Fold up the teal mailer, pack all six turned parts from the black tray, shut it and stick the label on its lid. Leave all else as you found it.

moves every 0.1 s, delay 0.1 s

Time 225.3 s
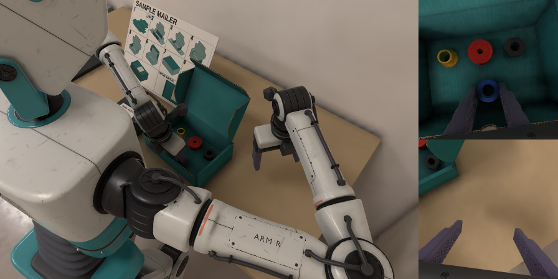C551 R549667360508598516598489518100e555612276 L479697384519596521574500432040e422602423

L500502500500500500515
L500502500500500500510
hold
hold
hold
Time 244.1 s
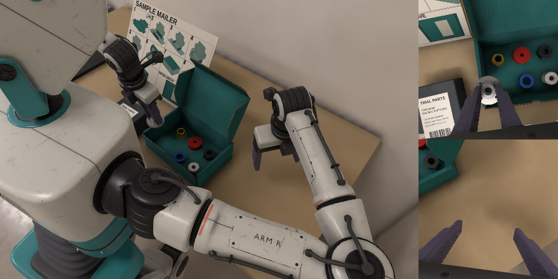C551 R549667360508598515598489518100e555612276 L463671401513598516574501432027e391585433

L508541493
L500542500
L499538501
L500528501
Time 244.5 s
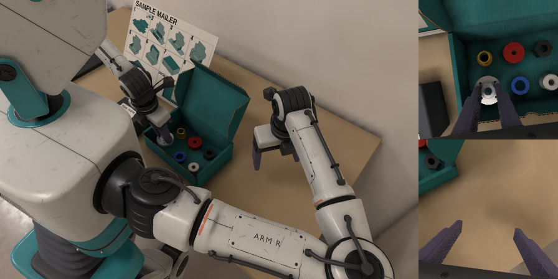C551 R549667360508598515598489518100e555612276 L467688397514598515574500432027e404594432

L500518501
L500509501
L500505500
L500503500
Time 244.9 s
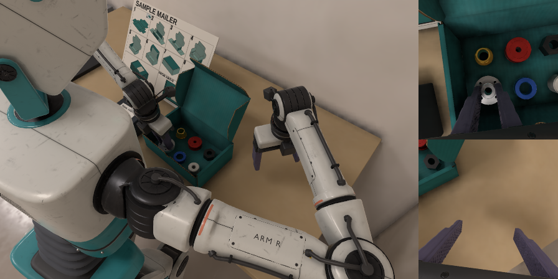C551 R549667360508598516598489518100e555612276 L467695397514598515574500432027e405600433

L500502500500500500514
L500502500500500500510
hold
hold
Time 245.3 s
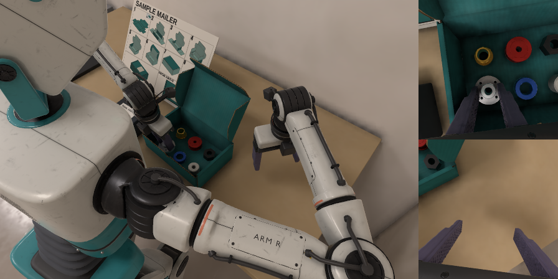C551 R549667360508598516598489518100e555612276 L467696397514598515574500432038e405600433

hold
hold
L499484500e497487499
L499465500e492476499
L500452500e489471498
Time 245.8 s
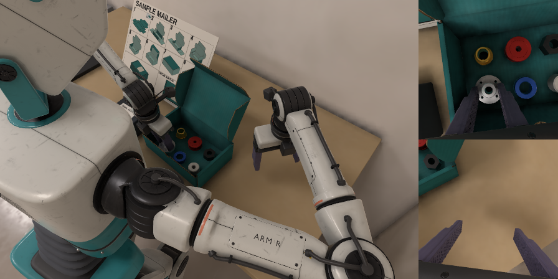C551 R549667360508598515598489518100e555612276 L467691397514598515574500432037e404595432

L500451499500502500513e488472497
L502463499502511502500
L503477499504522504500
L504483498505527505500
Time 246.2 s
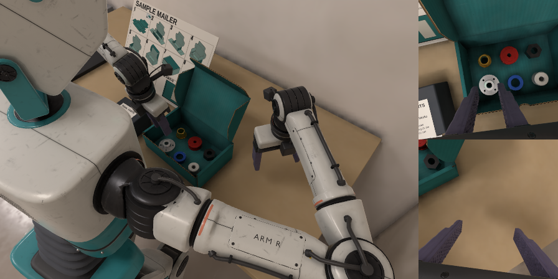C551 R549667360508598516598489518100e555612276 L467673397514598516565503424037e401586431

L504483498505527505500
L504483498505527504500
R496501501500498500512 L504484498504527504500
R475504507500489502500 L505484498504527505500
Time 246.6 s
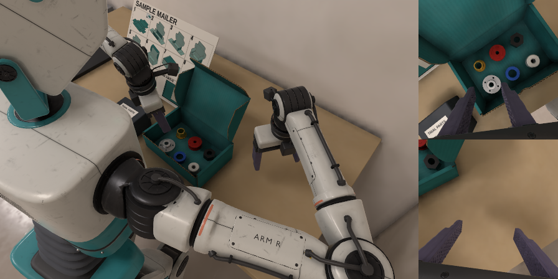C551 R549667360508598516598489518100e555612276 L469665396515597517528512405050e401583430

R453507513500478505500 L505484498505527505500e502491496
R443508515500473506500 L504483498505527504500e501491496
R442508515501473506500 L504482499505527504500e500492497
R442509515501473506500 L506481499505527504500
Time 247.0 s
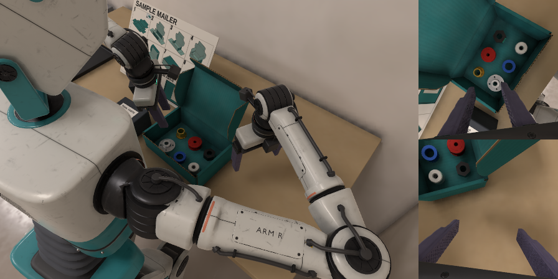C551 R532669364498599516590494544112e557614283 L471659395515597517491519402050e402580428

R446511513500475506500 L507479499506527504500
R464519509500483504500 L509474499506527503500
R483526504501492502500 L512468501507526502500
R494525500 L518458505508519500500
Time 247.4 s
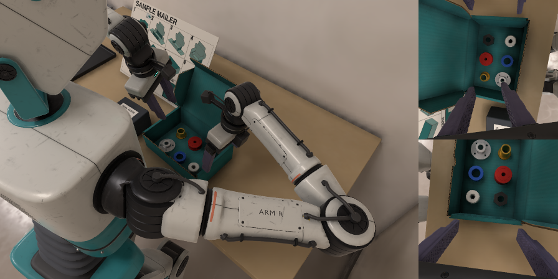C551 R510677370485598514568500573112e558621297 L474647395518597519447526419050e403576426

R499519500 L524451510508512497500e503479486
R501512500 L533457521507506496500
L541469532506501495500
L547482540504499496500
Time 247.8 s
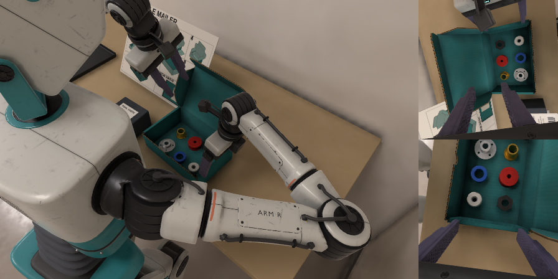C551 R509681370484598515568500574112e558622296 L484629399524594526436535432050e405570422

L548492544504500497500
L548497546503500497500e524509491
L545498543503500496500e524509490
L528499528e515506493
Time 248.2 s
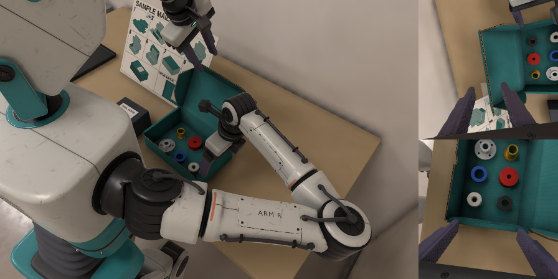C551 R509681370484597515568500574112e558622296 L506624420528591531438542433050e417574417

L511501511
hold
hold
hold
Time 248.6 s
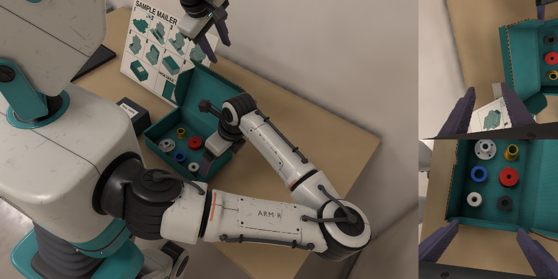C551 R509681370484597515568500574112e558622295 L511623424530590532439544434050e418575416

hold
L502502501
L503502502
hold
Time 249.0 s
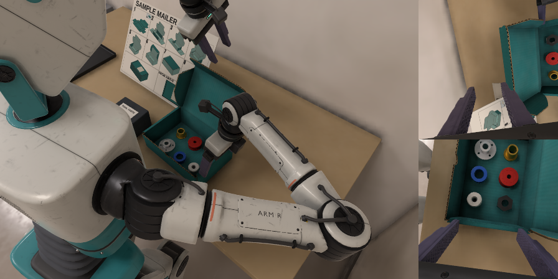C551 R509681370483597515568500574112e558622295 L512624424530590532439544434050e418575416

hold
hold
L508525509
L511545512499500501500
L489530488496500504500
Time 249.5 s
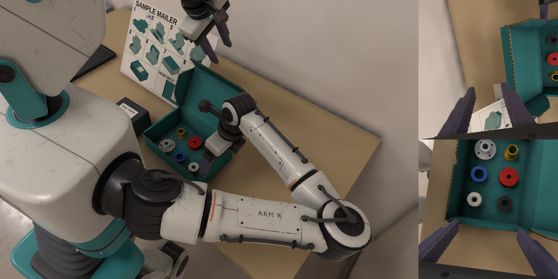C551 R509681370484597515568500574112e558622296 L513627426530590532439544434050e419577417

L462504460492500508500e484490507
L457499454489500510500e487489504
L464509462487500512500e494500504
L471516469486500513500
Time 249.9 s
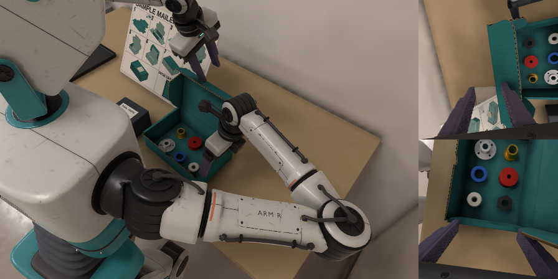C551 R509681370483597515568500574112e558622295 L500635412519596521435528430050e415578420

L475520473487500513500
L478523476489500511500
L481523480491500508500
L485523483494500505500
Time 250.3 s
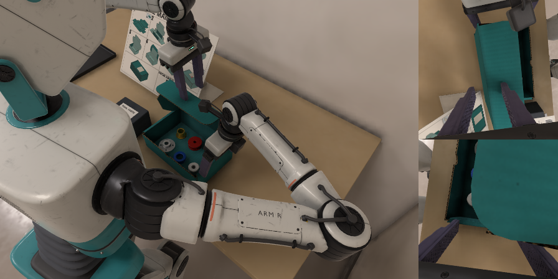C551 R509681370483597515568500574112e558622295 L489644400503600503432505427050e416584423

L487523486e496506505
L489523488
L491524490
L493524492502500499500
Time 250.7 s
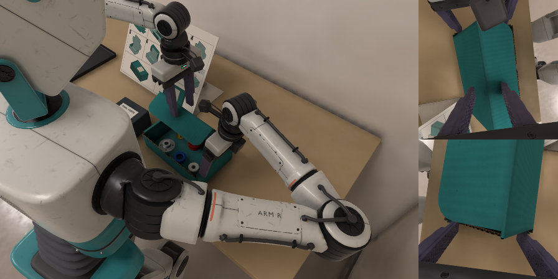C551 R509681370484597515568500574112e558622296 L483653393500600500432500427050e414587425

L494523494503500497500
L496522495504500496500
L497521498505500495500
L498519498506500495500
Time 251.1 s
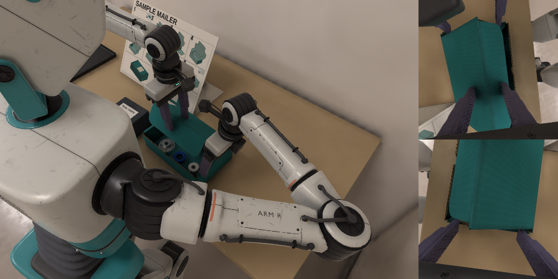C551 R509681370484597515568500574112e558622296 L479662390505600505432506427051e413589427

L499516499506500495500
L501510501504500496500
hold
hold
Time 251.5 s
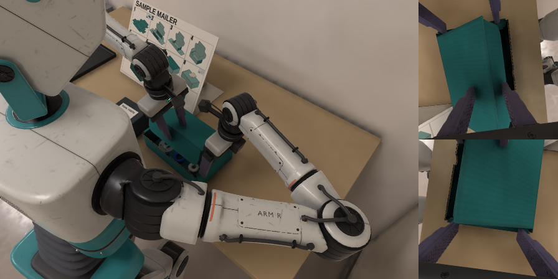C551 R509681370484597515568500574112e558622296 L478667388511599511433516428051e413589427

L503502504
L503503504
L502507503503500498500
L501512501504500497500e502497498
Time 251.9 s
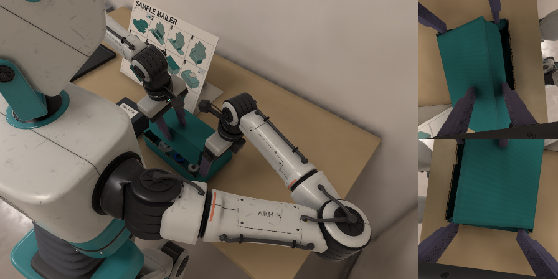C551 R509681370484597515568500574112e558622296 L478668388512598513433517428051e413589427

L499514500503500498500
L499515500
L499516499499500501500
L498515499497500503505
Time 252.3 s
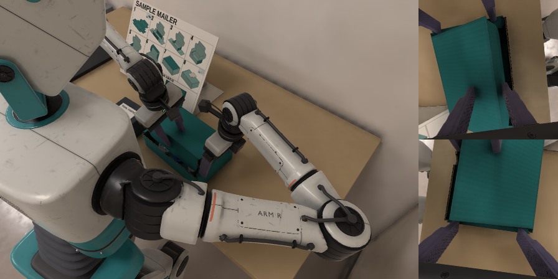C551 R509681370484597515568500574112e558622296 L477673387514598515433521428051e413589426

L495512495493500507500
L491510490490500509510
L488510487493500507500
L488513487497500503500
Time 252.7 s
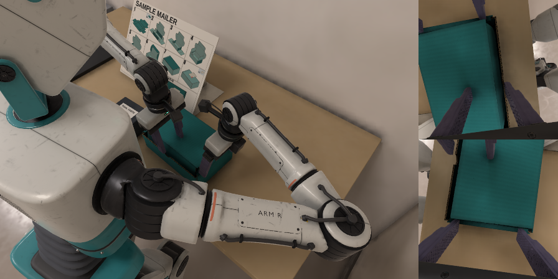C551 R509681370484597515568500574112e558622295 L473678383504600504432506427063e414595428

L492513491
L496511496
L499510499
L500509500
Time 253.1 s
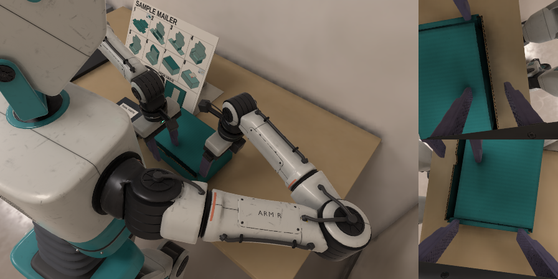C551 R509681370484597515568500574112e558622296 L470682380504600504432506427062e415597428

hold
hold
R502488509 L501481505500501500500
R503467521499499499500 L503456512502502497472e485472501
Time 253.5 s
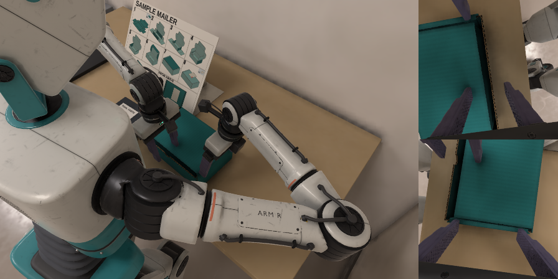C551 R509681370484598514568500574112e558622296 L470681380505600505432507427062e415597428

R504466541500498499500 L507449529507505490500
R505482557500498499500 L509458544512509484500
R506494566500497499500e490499561 L511466554514510481500
R507497567500497499500e486497557 L512470557516510479500
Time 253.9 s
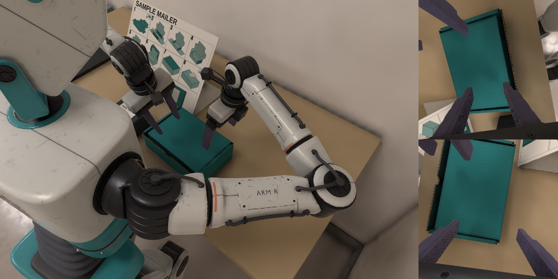C551 R511669390483598513565501576112e557622314 L473661395524596517429529436047e403586430

R507496567501497499500e481496556 L512473556517510478500
R506497562501497499500e479496549 L512477556516511479500
R504499539e486496529 L512488559515510480500
R502500514 L510499557514509481500
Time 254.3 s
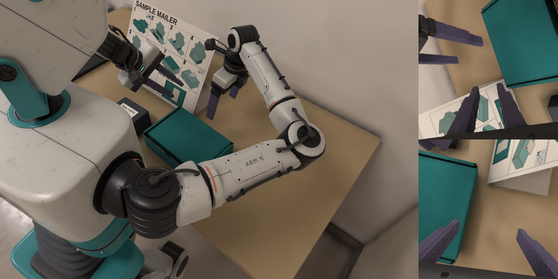C551 R513668417483598511561501579112e549620339 L479650420556577531435564459034e380586435

L506503534510506488500
L502502511
hold
hold
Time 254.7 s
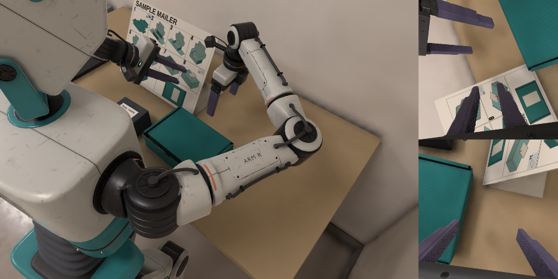C551 R513668419484598513561500579112e548619341 L481651432568564535443577471034e366596437

hold
hold
L499500499
hold
L499500500
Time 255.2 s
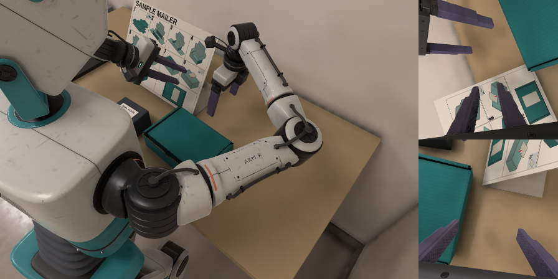C551 R513668419484598513562500579112e548619341 L481651432568564535443577471034e366596437

hold
hold
B499500501
B492500508
R500500499 B481500522
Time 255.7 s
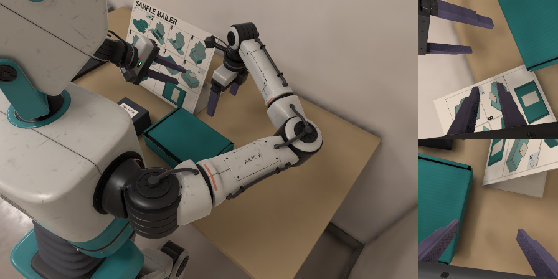C551 R512668419484598512561500579112e547619341 L479651432568564536443576470034e364596435

R499499499 L498499499 B467499538
B456498552
R498499500 B448497561
L499499499 B443496567
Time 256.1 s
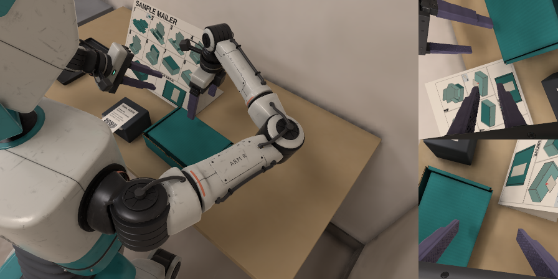C551 R489668414482598510548500587112e535620343 L454651423562564545448577462034e340596409

B442496568
B444497566
B450497559
B459498549
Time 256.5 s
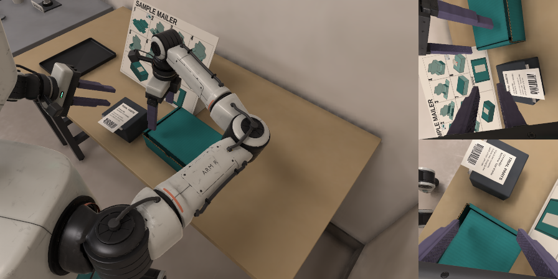C551 R459668403481598506530500595112e519619343 L423651404552564557457577453034e314596368

B470499536
R501501501 B483499521
R501501501 L501502502
R503502501 L503502502
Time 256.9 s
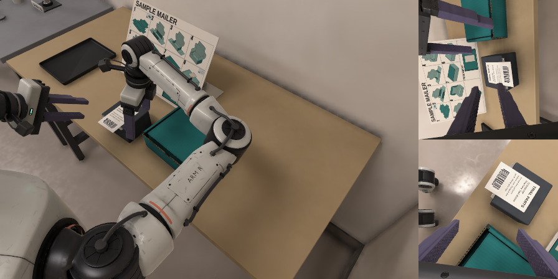C551 R449668397480598505523499597112e513619342 L413651395547564561461577450034e307596352

hold
hold
R499499499 L499499499
hold
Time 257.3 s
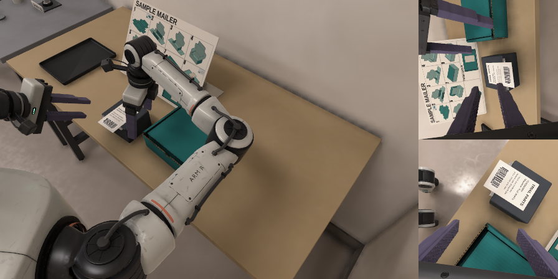C551 R450668398480598505523500597112e514620342 L414651396547564560460577450034e308596353

hold
L499523501
L499547502500499500500
L499557502
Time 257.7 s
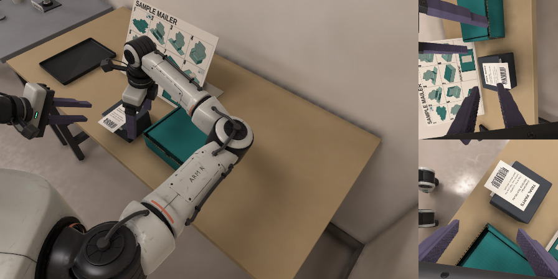C551 R450668398480598505523500597112e514620342 L413658397547564560460576449034e308598354

L501553503500499500500
L507541511e512525507
L513527519e518514509
L515514521e519505509
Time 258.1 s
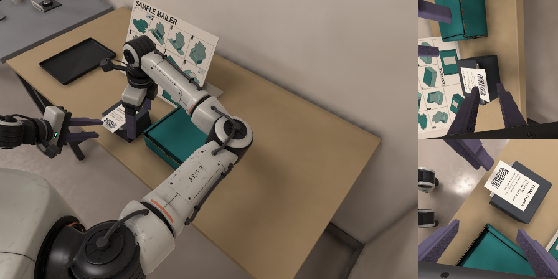C551 R450668398480598505523500597112e514619341 L416679402546564561461577449034e313614358

L514504518
L509493511
L504488505500499499466
L500489501
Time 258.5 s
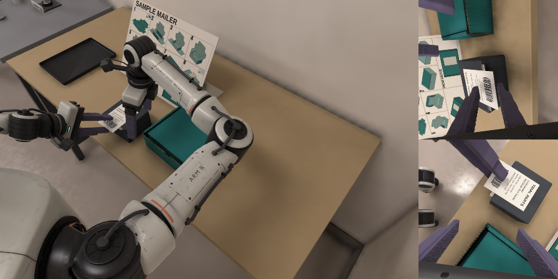C551 R450668398480598505523500597112e514619341 L420679407546564561461577449034e318613360

L499492499500500500500
hold
hold
hold
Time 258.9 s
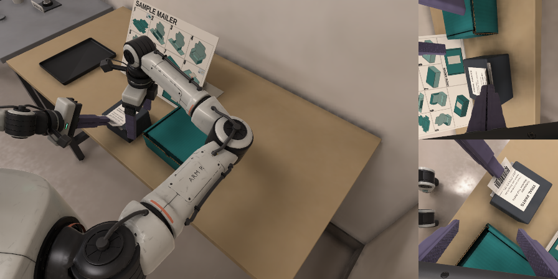C551 R450668398480598505523500597112e514619341 L420676406546564561461577449000e317611360

hold
L501498501
L502495502
L503490504
